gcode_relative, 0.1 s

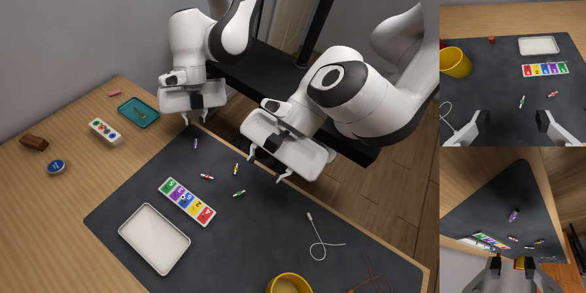R 575 -18 102, 33 40 -85, -87 48 -11, 30. L 602 244 163, 73 -1 -68, -1 -100 0, 60. Camera 868 314 600, -45 -35 -82, -66 75 4

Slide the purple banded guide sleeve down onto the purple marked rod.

T1 G91 G1 X2.1 Y2.1 Z-7.3 A1.3 B1.6 C-6.0 S29.5
T2 G91 G1 X-11.2 Y14.6 Z7.3 A-0.1 B0.3 C0.1 S60.2
